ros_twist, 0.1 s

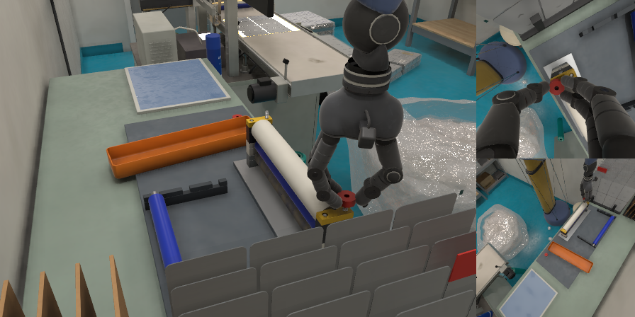R 615 -328 1037, 0 0 -100, 76 -64 0, 18, tips 0 -22 176, 15 19 177, -15 19 177. Base. Camera 1008 55 1442, -39 -74 -54, -88 47 -2

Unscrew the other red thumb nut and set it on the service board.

twist: {linear: {x: 0.027, y: -0.093, z: 0.060}, angular: {x: 0.00, y: 0.01, z: -0.71}}
gripper: {position: 0.003}
thumb: {thumb_x: 0.000, thumb_y: 0.000, thumb_z: 0.000}
index: {index_x: 0.000, index_y: 0.000, index_z: 0.000}
middle: {middle_x: 0.000, middle_y: 0.000, middle_z: 0.000}
cmd_vel: {linear: {x: 0.000, y: 0.000}, angular: {z: 0.00}}
